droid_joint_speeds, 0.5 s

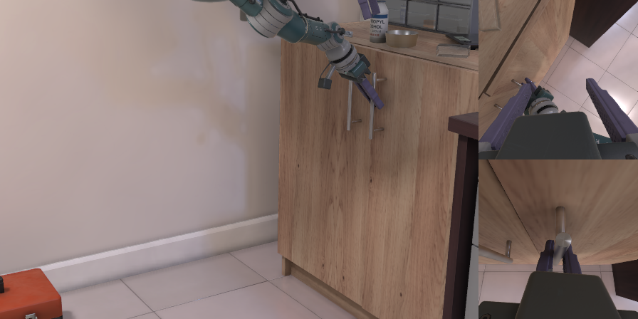R joints 47 -14 -89 54 24 -41 39, 365 187 677, 44 48 -76, 74 -68 0, 12. L joints 90 26 -77 111 75 -100 82, 366 66 916, 34 0 -94, 0 -100 0, 80. Torso joints 456. Camera 735 -1737 1136, -34 89 -30, 93 36 0

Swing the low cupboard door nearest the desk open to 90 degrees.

[0.09, 0.76, -0.14, 1.05, 0.20, -0.22, -0.11, 0.99, 0.01, 0.00, 0.00, 0.00, 0.01, 0.00, -0.01, 0.00, -0.002]
